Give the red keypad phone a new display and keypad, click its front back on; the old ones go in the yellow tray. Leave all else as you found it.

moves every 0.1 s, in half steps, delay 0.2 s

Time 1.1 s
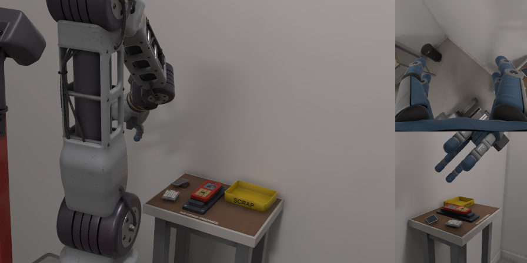C521 R453625568452565559587527541126t518426647i518574647m482574647r482426647e460531456

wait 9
R503502500
R521508503497502500500t500504500i500496500m500496500r500504500
R543516511493506498500t500507500i500493500m500493500r500507500
R567522517486512496500t500510500i500490500m500490500r500510500
R582522520482516494500t500510500i500490500m500490500r500510500
R590520521478522492500t500509500i500490500m500490500r500510500
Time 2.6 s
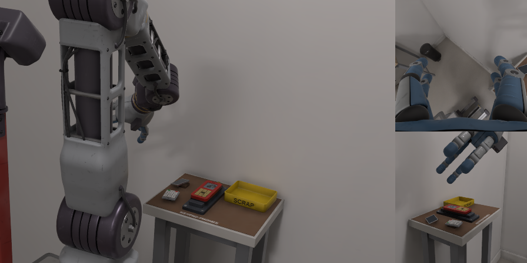C521 R459627570454567558589528537120t518432647i518568647m482568647r482432647e461531462

R588516521477524491500t500507500i500490500m500490500r500510500
R585514520475526489500t500505500i500489500m500489500r500511500
R583514519477528488500t500505500i500489500m500489500r500511500
R582514517477530488500t500506499i500489498m500489498r500511498
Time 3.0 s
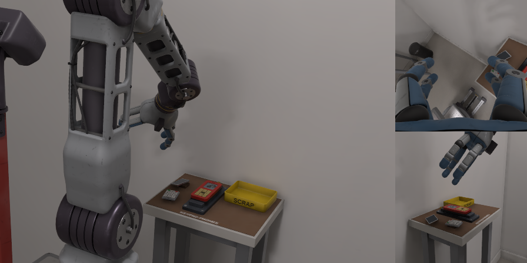C521 R478632574467578553594527519097t518443647i518555647m482555647r482444647e465531471

R579514517478530487500t500507500i500489494m500489494r500511494
R578518518481530487500t500508500i500489490m500489490r500511490
R577520517483530486500t500509497i500495493m500495493r500505493
R572526515483530486500t500509493i500496493m500496493r500504493
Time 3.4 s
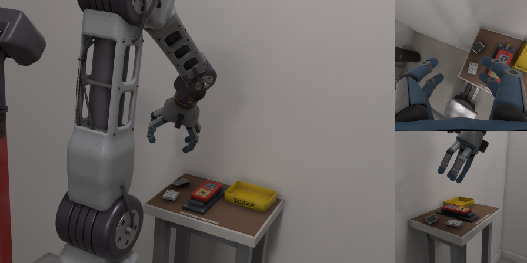C521 R496635578484588545598521495074t518450647i518541643m482541643r482459643e469531479

R570534515484532484500t500509491i500497495m500497495r500503495
R566548513486532483500t500505493
R560558510487528485500t500504494i500499498m500499498r500501498
R543564508491520489500t500503495
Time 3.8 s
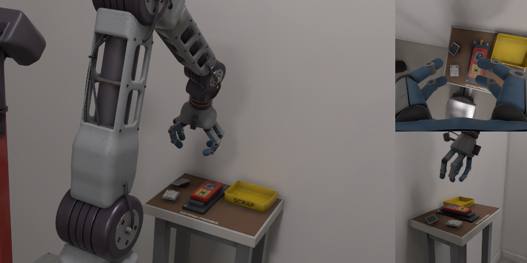C521 R511641581502593536595509471056t518463639i518534634m482534634r482466634e474533489

R528566505495512491500t500503501i500495498m500495498r500505498
R513556503499506496500t500498502i500501500m500501500r500499500
R504540502t500501500i500499500m500499500r500501500
R500520500t500500497i500503501m500503501r500497501
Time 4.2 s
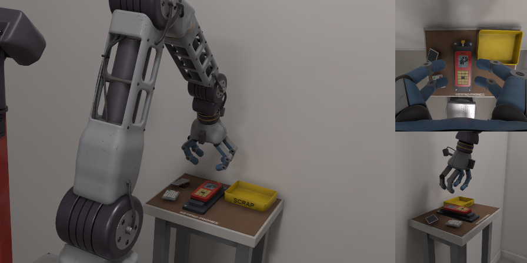C521 R520655583513595530591500459050t518466636i518532633m482532633r482468633e479536499

hold
hold
hold
R500512497497500500500
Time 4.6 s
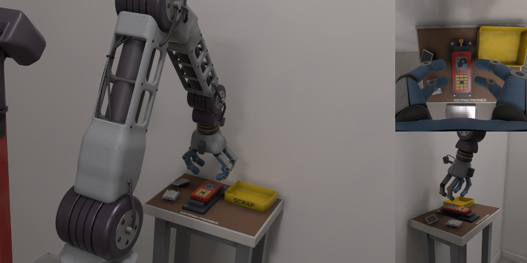C521 R520659583513595530591500459052t518466634i518534633m482534633r482466633e480537500

R499526496497502500500
R497540497
R497544497498500501500
R500542500
R500536500
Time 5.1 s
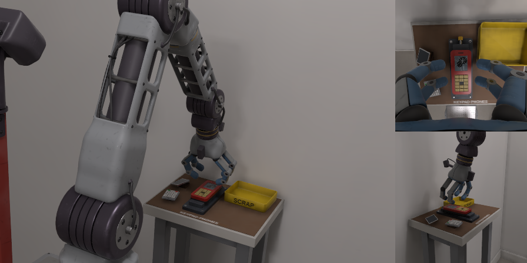C521 R520665582513595528591500458052t518466633i518534633m482534633r482466633e482539505

R500526500
R499520498t500503497i500498498m500498498r500502498
R500510500t500506497i500495497m500495497r500505497
R500504500
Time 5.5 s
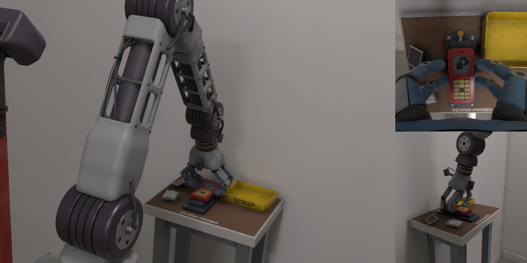C521 R520672582513595528591500458052t518466633i518534633m482534633r482466633e484541509

Ri500496499m500501500r500504499
R500500500i500495500m500501500r500499500
Rt500496502i500495500
Rt500508498i500493497m500493498r500506498
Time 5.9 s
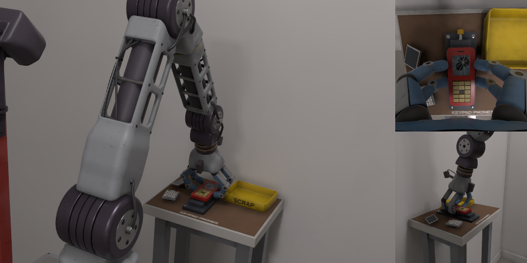C521 R520673582513595528591500458043t518471631i518529631m482533632r482468631e484541509

Rt500517494i500481491m500479492r500520492
Rt500525488i500471482m500469484r500531484
Rt500526486i500467479m500468482r500531482
Rm500469483r500530484
Ri500467480m500469484r500529485
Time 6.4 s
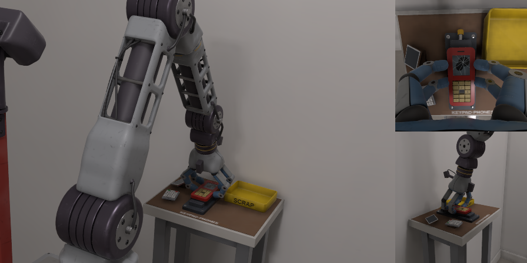C521 R520673582513595528591500458042t518471632i518530631m482530631r482471630e484541509

Rm500470484r500528485
Rt500525487i500468482m500471485r500528486
hold
R500498500
R500496500t500524487m500472486r500527486
R500494500i500469481r500526487
hold
R500494500t499523488i500469483m500472487
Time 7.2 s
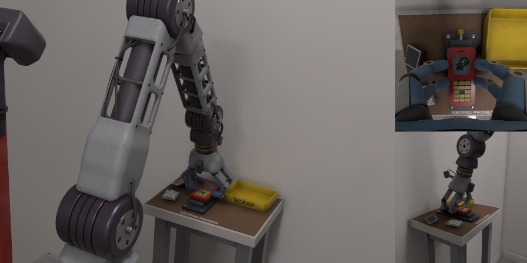C521 R520672582513595528591500458042t519472632i518530631m482530630r482471630e484541509

R500494500
R500494500i500469482
R500496500
R500494500
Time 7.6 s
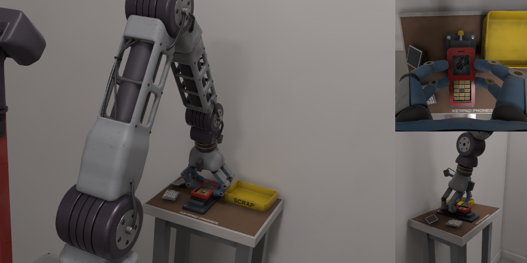C521 R520671582513595528591500458042t517471632i518529631m482530630r482471630e484540508

R500494500t501524486
R500494500
R500492500
R500488500
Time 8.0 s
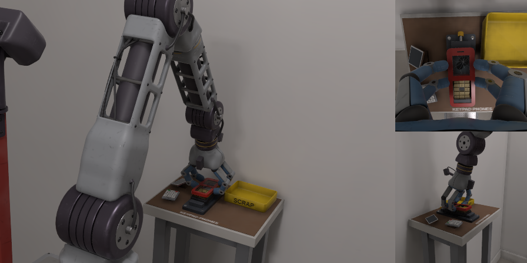C521 R520670582513595528591500458042t518471632i518529631m482530630r482471630e483540507

R500486500
R502482499
R502478499
R500478500
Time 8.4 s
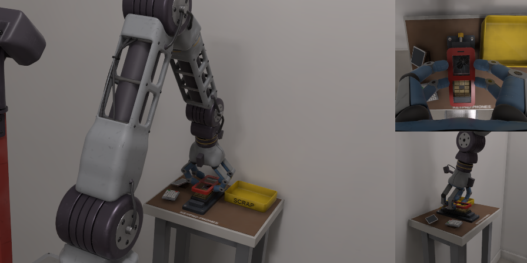C521 R520667582513595528591500458042t518471632i518529631m482530630r482471630e482539505

R498488501
R500496500
hold
hold
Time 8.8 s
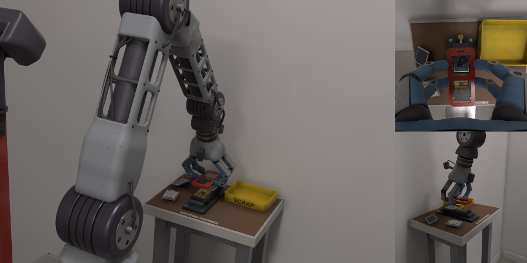C521 R520664582513595528591500458042t518471632i518529631m482530630r482471630e481538503

R510504487t501522487i500472484m500474489r500523490
R523508471498500501500t501519490i500478488m500480493r500517494
R536510452497502503500t500516492i500482491m500485496r500513496
R547510437495502504500t499514494i500483493m500487497r500511497
R553514430495500504500t499513494i500484493m500488496r500510497
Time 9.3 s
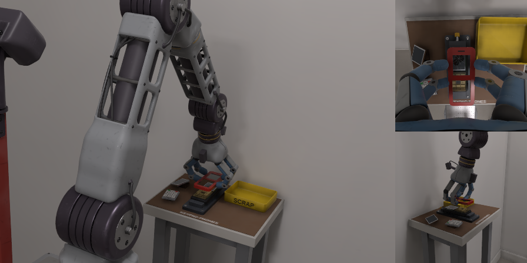C521 R523665578512595527591500458042t519472631i518530631m482530631r482471631e483538501

R553520430495500504500
R542532444495502504500
R527540464t500512494i500485493r500509497
R514540483497500500500
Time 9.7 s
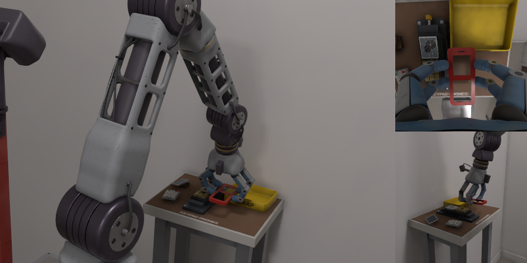C521 R534668564510596525590502457042t518472632i518530631m482531632r482471631e489538498

R505534491t500509496i500489495m500490497r500507498
R502524499t500503499i500496499m500496500r500502500
R500518500t500499500i500501500m500500501r500500501
Rm500500501r500499500
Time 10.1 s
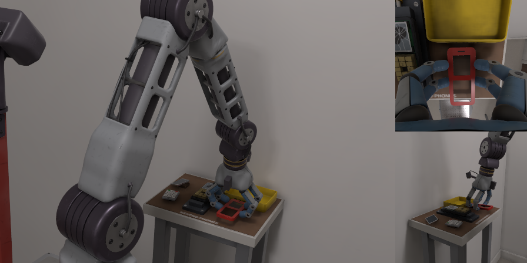C521 R537676560509597523590502457042t518472632i518530631m482532632r482471631e493541502

R498502501t500499500i500502500m500501502
R498500501t500498500i500502500m500502503r500500499
R498498501t500496501i500504502m500504507r500498500
R500498500t500495503i500505504m500507510r500494504
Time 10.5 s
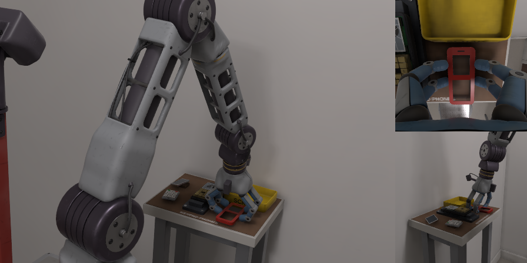C521 R537677560510597523590501457044t518471632i518531631m482532632r482469632e493541502

R500496500m500509510r500494505
R501498502i500502502m500512509r500497503
R500500503i500500501m500514507r500501501
R500502503m500516505r500502499
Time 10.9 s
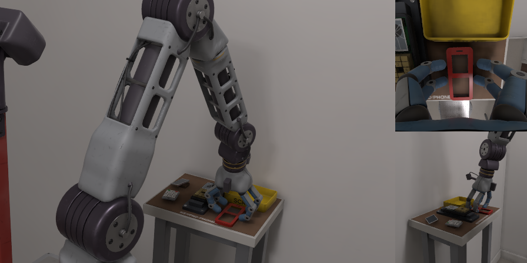C521 R537676560510597522590501457054t518466635i518536635m482531639r482463636e492540501

R501502502t500499500m500517503
Rm500517503
Rm500516501
hold
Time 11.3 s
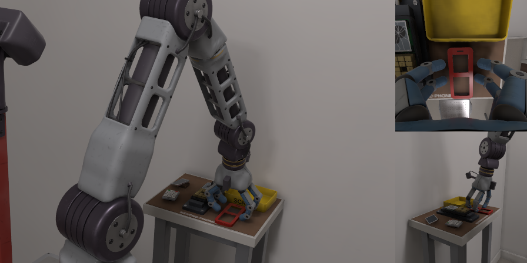C521 R537675560510597522590501457055t518465635i518536636m482538642r482465635e492540501

hold
R500496500m500510500
R498486501t500501499i500498498m500502499r500502498
R496474511503500500500t500504496i500495495m500490493r500505496
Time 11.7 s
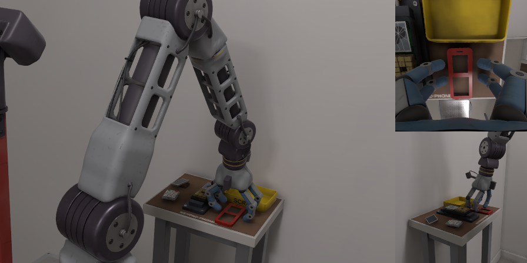C521 R537675560510597522590501457055t518465635i518536636m482544642r482465635e492540501

R489466525504500499500t500508496m500484488r500505496
R475466552507500496500t500508497i500496497m500484490r500504497
R466472575509498495500t500505499i500496499m500488494r500503499
R461482590510498494500i500495500m500495498r500504500
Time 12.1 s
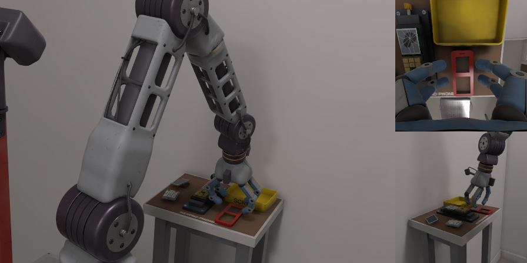C521 R535669564510596525590501457045t518471631i518531631m482535634r482469631e488538499

R459492591510500494500t500496500m500497499
R463500580509500495500t500497500m500498500
R472508563507500496500t500501500
R484516537
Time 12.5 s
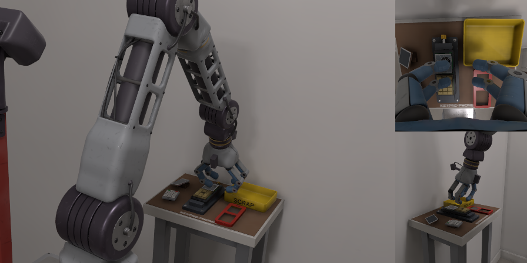C521 R527666582514594531590500457039t518472631i518527631m482528631r482473631e484540506

R491522518
R498518507502498499500
R500514503t500501500i500498500m500498500r500502500
R500508500t500504500i500495500m500495500r500505500
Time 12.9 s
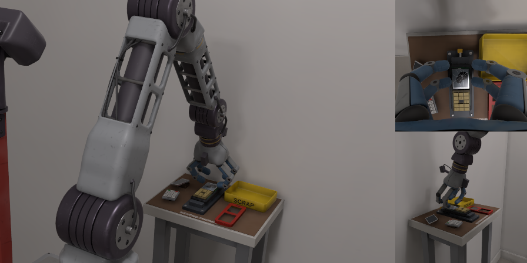C521 R524669589516593533590500457036t518474631i518526631m482526631r482474631e485542511

R500504500t500504500r500505500
Rt500504500
Rt500499499i500498499m500498499r500502499
Rt500500499i500496498m500494498r500505498
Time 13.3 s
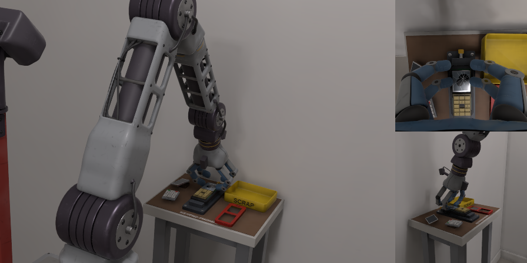C521 R524670590516593534591500458029t518477631i518522631m482523631r482477631e485542511

Rt500500499
Rm500495498r500505498
hold
hold
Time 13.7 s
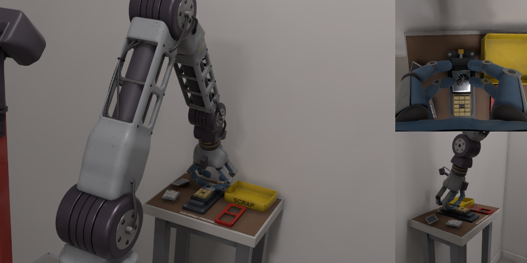C521 R524670590516593534591500458024t518478630i518518629m482523630r482477630e485542511

R500496500
R502490499
R506482501502502499500m500495498r500505498
R516478500504502499500t500501499i500499499m500494497r500506497
R538480499507502496500t500502499i500498499m500493497r500507497
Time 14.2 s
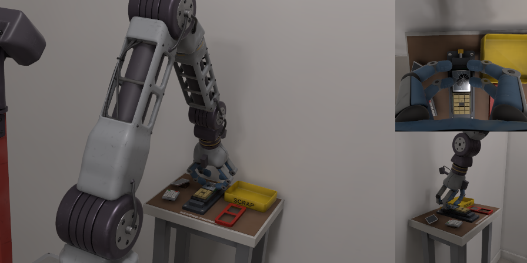C521 R524668590516593534591500458024t518478630i518518629m482523630r482477630e485541510

R562484500510502494500i500497499m500492497r500508497
R584492500513502494500t500502499i500497499m500491496r500509496
R592496498513504494500t500500502i500505502m500498500r500502500
R588500499510504494500i500506503
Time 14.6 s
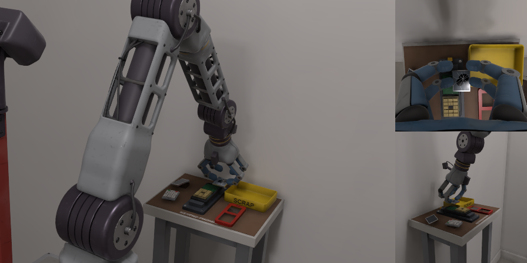C521 R536665590519589540590500456020t518480628i518515628m482523630r482477630e489542508

R572498499509502495500
R554500499m500497500r500503500
R538496499503500497500
R520498502r500504500
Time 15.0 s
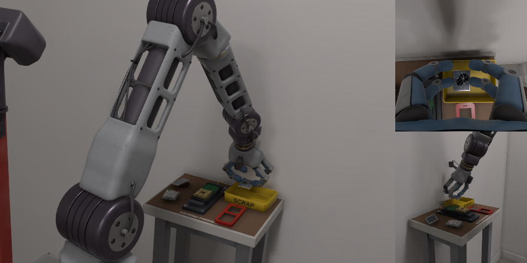C521 R552665590523586545589500455026t518479631i518521631m482523631r482477631e496544508

hold
Rm500496499r500504499
Rm500496498
R500502500r500504498
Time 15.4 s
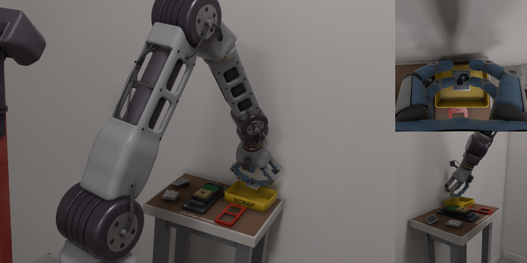C521 R554664590523586546589500455026t518479631i518521631m482523632r482478632e497544509

R501512502m500495498
R503524503501500502500m500495497r500505497
R503532503
R501532502
R500528500m500494497
